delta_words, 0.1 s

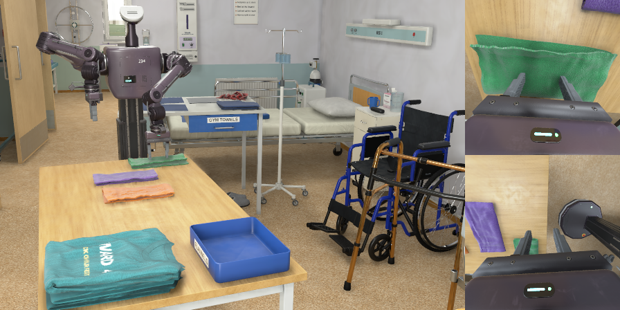R -640 468 2319, 0 100 0, -42 0 91, 44. L -349 656 2329, 0 100 0, -94 0 -35, 71. Base. Camera 1530, 0 27 96, 100 0 0

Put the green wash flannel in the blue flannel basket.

R right 0 L down 1 tipaway 0 B500500500
